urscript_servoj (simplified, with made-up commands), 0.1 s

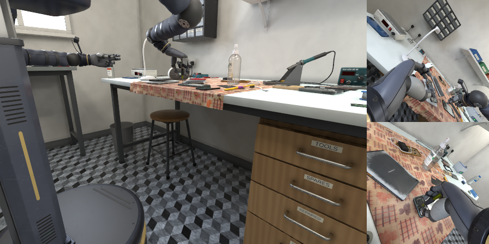R joints 56 21 -80 88 20 -110 120, 557 -156 817, 8 -12 -99, 49 -86 15, 23, tips 15 28 124, 24 66 125, 6 66 125, -10 40 66, -21 39 60. L joints -17 27 7 103 120 -36 -3, 471 230 904, 29 -96 0, -96 -29 0, 35, tips 15 -22 124, 24 -72 125, 6 -72 125, -10 -40 66, -22 -39 59. Torso joints 704. Base. Camera -283 -670 856, 82 49 -29, 52 -86 0
right: servoj([0.9709, 0.3639, -1.3975, 1.5317, 0.3406, -1.9258, 2.0910])
right: rq_move(195)
right: set_thumb([0.015, 0.028, 0.124])
right: set_index([0.024, 0.066, 0.125])
right: set_middle([0.006, 0.066, 0.125])
right: set_ring([-0.010, 0.040, 0.066])
right: set_little([-0.021, 0.039, 0.060])
left: servoj([-0.2891, 0.4634, 0.1212, 1.8007, 2.0911, -0.6329, -0.0537])
left: rq_move(162)
left: set_thumb([0.015, -0.022, 0.124])
left: set_index([0.024, -0.072, 0.125])
left: set_middle([0.006, -0.072, 0.125])
left: set_ring([-0.010, -0.040, 0.066])
left: set_little([-0.022, -0.039, 0.059])
set_torso([0.704])
set_base([0.000, 0.000, 0.0000])

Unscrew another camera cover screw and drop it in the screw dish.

right: servoj([0.9661, 0.3630, -1.4004, 1.5223, 0.3419, -1.9167, 2.0898])
right: rq_move(209)
right: set_thumb([0.015, 0.032, 0.124])
right: set_index([0.024, 0.061, 0.125])
right: set_middle([0.006, 0.061, 0.125])
left: servoj([-0.2869, 0.4643, 0.1189, 1.7997, 2.0896, -0.6310, -0.0518])
left: rq_move(163)
left: set_thumb([0.016, -0.022, 0.124])
left: set_index([0.024, -0.071, 0.125])
left: set_little([-0.021, -0.039, 0.059])
set_base([0.000, 0.000, 0.0005])
